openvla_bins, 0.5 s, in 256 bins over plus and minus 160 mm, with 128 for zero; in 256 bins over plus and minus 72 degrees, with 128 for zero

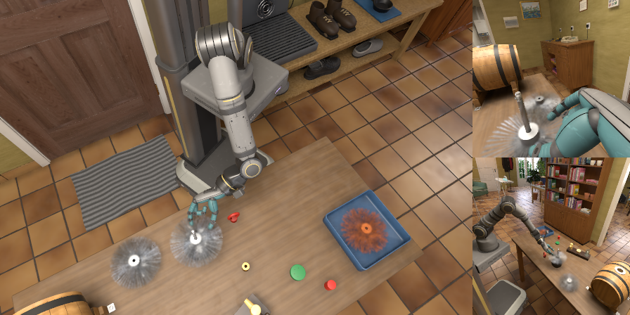R -98 185 845, -14 97 17, -98 -16 9, 26, tips 13 13 105, 13 66 106, 5 36 56. Base. Camera 956, 0 -49 -87

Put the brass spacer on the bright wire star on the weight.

204 149 150 126 121 114 92 128 128 128 128 128 128 128 128 130 128 128 128
